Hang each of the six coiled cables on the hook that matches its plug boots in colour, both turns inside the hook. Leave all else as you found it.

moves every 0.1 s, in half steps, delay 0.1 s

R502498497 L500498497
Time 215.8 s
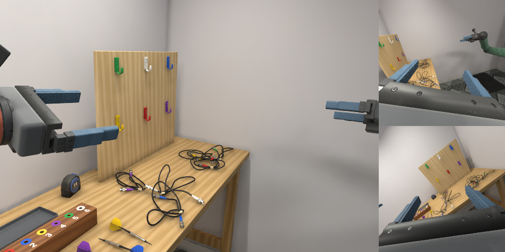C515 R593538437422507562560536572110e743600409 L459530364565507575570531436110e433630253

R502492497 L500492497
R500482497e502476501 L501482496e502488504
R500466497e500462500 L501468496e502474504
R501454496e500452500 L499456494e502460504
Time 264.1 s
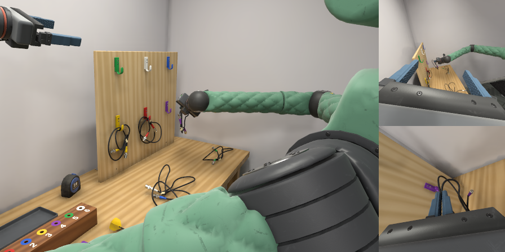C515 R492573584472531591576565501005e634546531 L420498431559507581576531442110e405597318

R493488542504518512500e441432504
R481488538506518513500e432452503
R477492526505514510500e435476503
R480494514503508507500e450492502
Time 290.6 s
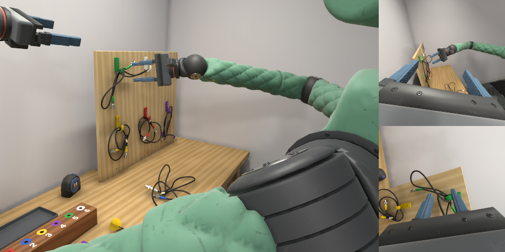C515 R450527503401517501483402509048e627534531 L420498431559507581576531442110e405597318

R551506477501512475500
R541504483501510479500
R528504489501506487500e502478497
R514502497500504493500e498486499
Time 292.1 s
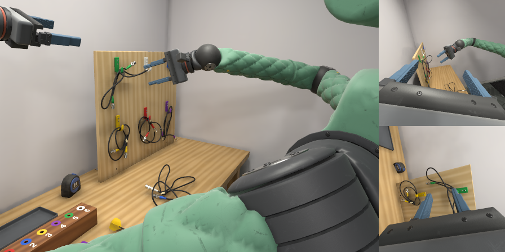C515 R460528499406533509468406510048e631526530 L420498431559507581576531442110e405597318

R498486503484514500500
R495484504478520498489
R492480505473524498500
R491478506471526498495
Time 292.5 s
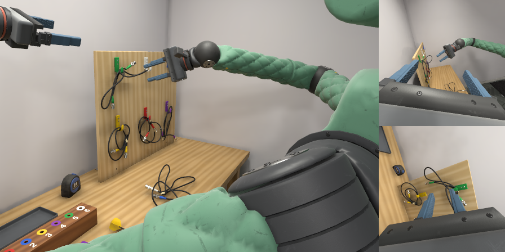C515 R459526500408535514469408523037e629526530 L420498431559507581576531442110e405597318

R493478507471526498500
R493478507472526497495
R494478506472526497500e461486499
R496480507471526498495e462486498
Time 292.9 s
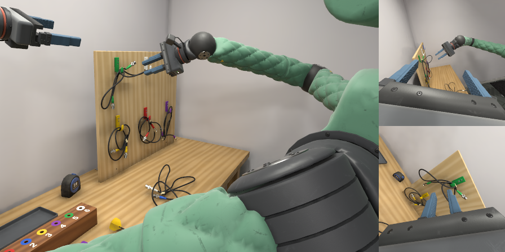C515 R457522502412542524474417550027e620524531 L420498431559507581576531442110e405597318

R494478506471526498500
R493480507472526497497
R491482511472526497500
R489488514471526498497
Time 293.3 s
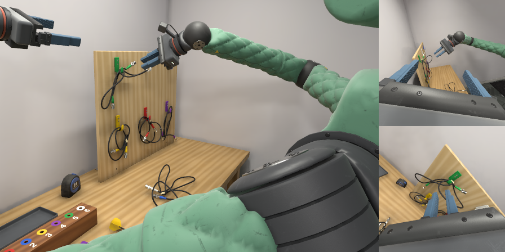C515 R455518503418549530485431571019e614521530 L420498431559507581576531442110e405597318

R487492518471526498500
R484494518472526497497
R483494520472526497500
R483494520471526498497
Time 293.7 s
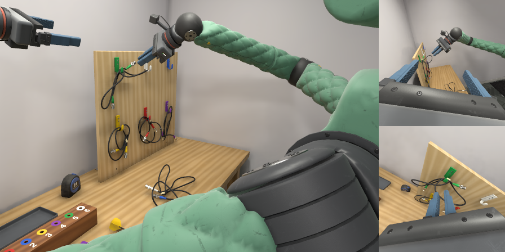C515 R451517507425557533498448585013e606519529 L420498431559507581576531442110e405597318

R482494522471526498500e456494494
R483494520471526498500
R484494518472526497500
R483496520472526497500
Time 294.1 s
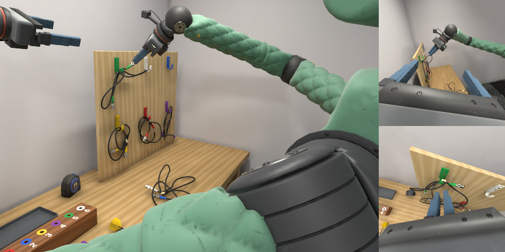C515 R447516511431565534512465593009e601517529 L420498431559507581576531442110e405597318

R483494520472526497500
R484494518471526498491
R484494518472526499500
R484498518473524498500
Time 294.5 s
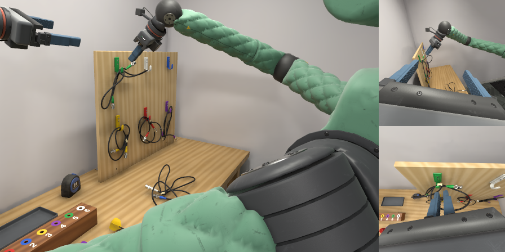C515 R443516516440574530532487594009e591517527 L420498431559507581576531442110e405597318

R481504516478518498500
R478512517487514499500
R477518514493508500500
R482522510
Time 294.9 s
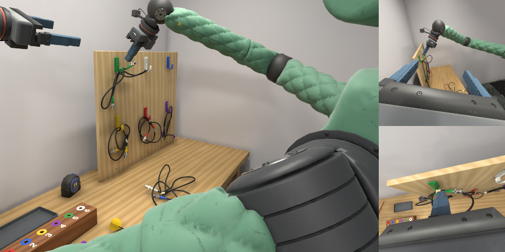C515 R438518519445579527543499590000e585518526 L420498431559507581576531442110e405597318

R491522506
R498520503
R502518501
R502516501
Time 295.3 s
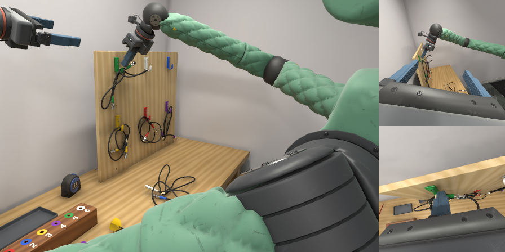C515 R435523521445579527544500590000e584520526 L420498431559507581576531442110e405597318

R503510499
R503506499
R503500499
R503494499
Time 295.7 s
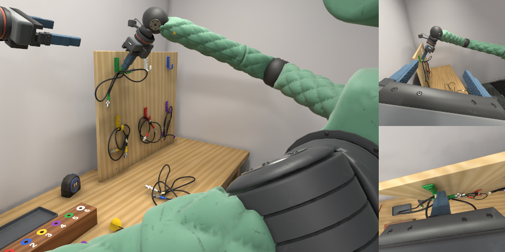C515 R435526521444579527544500590000e584521526 L420498431559507581576531442110e405597318

R505484499
R508478498
R515472495
R523466489
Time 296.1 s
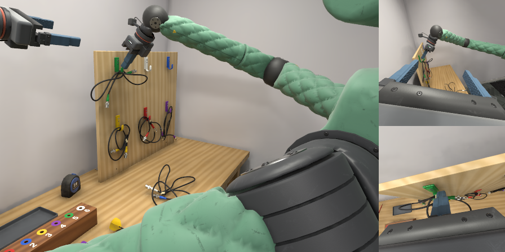C515 R436523521445579527544500590000e585520526 L420498431559507581576531442110e405597318

R535460484
R542458481
R537466485e512488500
R526476488
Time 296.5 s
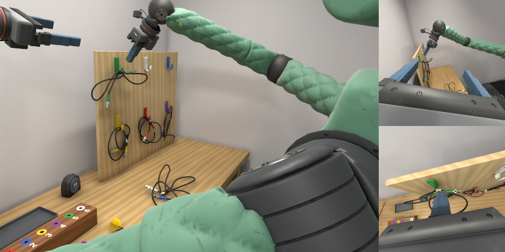C515 R441517518444579527544500590000e588517526 L420498431559507581576531442110e405597318

R515488495
hold
hold
hold
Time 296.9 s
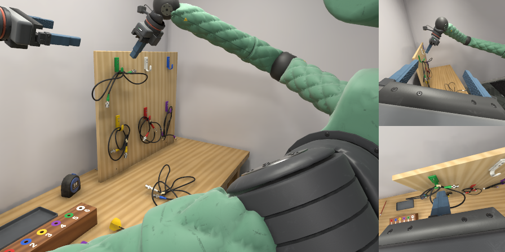C515 R444514516444579527544500590000e590515526 L420498431559507581576531442110e405597318

hold
hold
R504496500
R504496500
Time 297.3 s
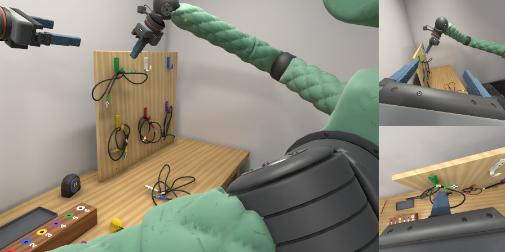C515 R444514516444579527544500590000e591515527 L420498431559507581576531442110e405597318

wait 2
R513498494501496498500
R526500485503492495510
R546500472505488491500
R557502460509482489520
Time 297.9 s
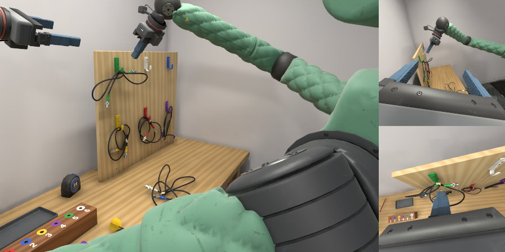C515 R447514515445580526540498591006e594515527 L420498431559507581576531442110e405597318

R568508450512476484500
R570518447513472482500
R562532444514470481500
R550544449514468481504e512508503
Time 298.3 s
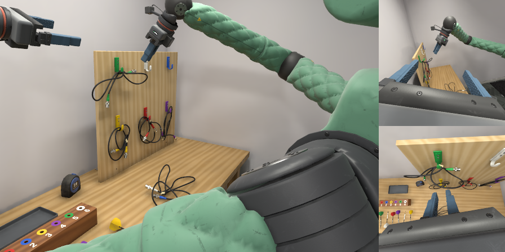C515 R461517504450583524523486596020e601515528 L420498431559507581576531442110e405597318

R536554452513468480500e503510502
R530560455513470480500
R526564457514470481500
R527564456514468481503
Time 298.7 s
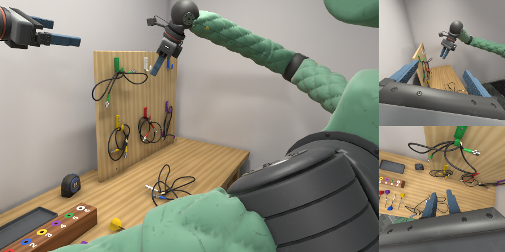C515 R467529494457587523499474597024e603517529 L420498431559507581576531442110e405597318

R526560457514470481500
R526562457514470481500
R526562457514470481500
R527562456513470480504
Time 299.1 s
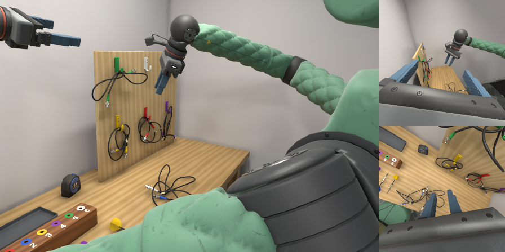C515 R472543485464590523474466590027e601520529 L420498431559507581576531442110e405597318

R527562456514470481500e479510499
R526562457514470481500
R526562457514470481500
R525560459514470481504
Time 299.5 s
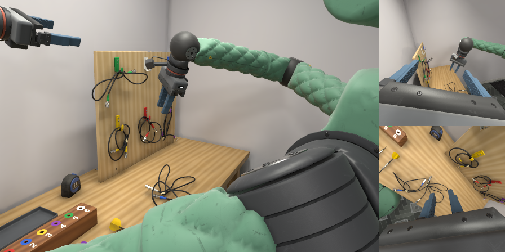C515 R477556476472592526450463578031e597521529 L420498431559507581576531442110e405597318

R525562459514470481500
R528562458513470480500
R526560457514470481500
R526560457514470481504e464508494
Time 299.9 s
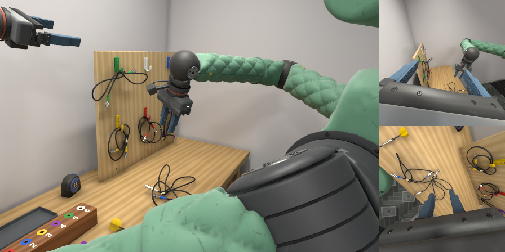C515 R482570468479593530429465561035e591523528 L420498431559507581576531442110e405597318

R526560457514470481500
R526560457514470481500
R526562457514470481500
R525562459514470481503
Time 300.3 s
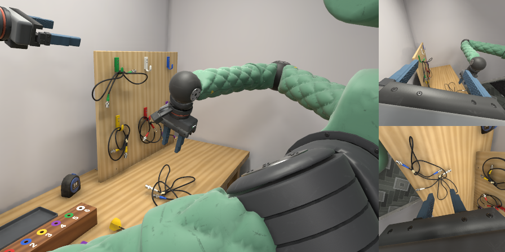C515 R486583459485592536414470541039e583525526 L420498431559507581576531442110e405597318

R525560459513470482500
R523560458513468482500
R525560459514470481500
R525560459514470481504
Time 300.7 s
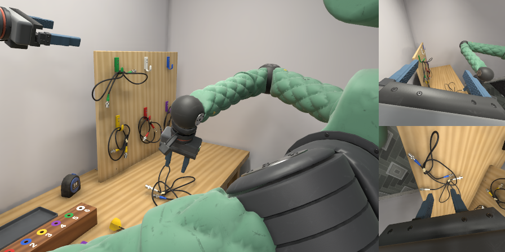C515 R491596450488590542404479517042e573528524 L420498431559507581576531442110e405597318

R523558458514470481500e442514481
R522558460514470481500e437494476
R521550466512474484500e441490471
R519542469508478486500e452502475
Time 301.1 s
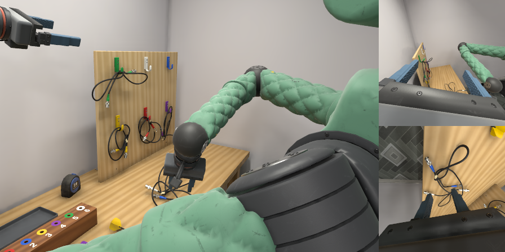C515 R495609442491587549400493494046e560527518 L420498431559507581576531442110e405597318

R514530478506486490500e464500483
R511520486504490493503e471488482
hold
R505500496
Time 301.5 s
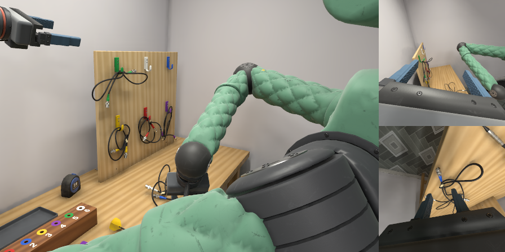C515 R497615438492585552401500485046e554526515 L420498431559507581576531442110e405597318

R503498499
R503498499500500500503
R502498501500500500503
R503498499500500500503
